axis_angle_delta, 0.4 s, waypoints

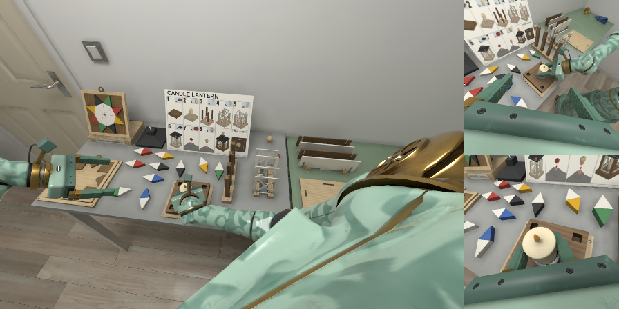R 512 -147 866, 76 -20 -62, -26 -97 -1, 47. L 557 44 1084, -14 -81 -58, -98 17 -1, 110. Base. Head -38 49. Camera 85 -48 1544, 52 -40 -76, -61 -79 0

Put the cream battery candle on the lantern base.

right position: 0.0 -0.1 -0.1; rotation: -0.43 -0.56 -0.71 0.7; gripper: 6.3
base: 0.0 0.0 0.0
head: 0.1 0.0
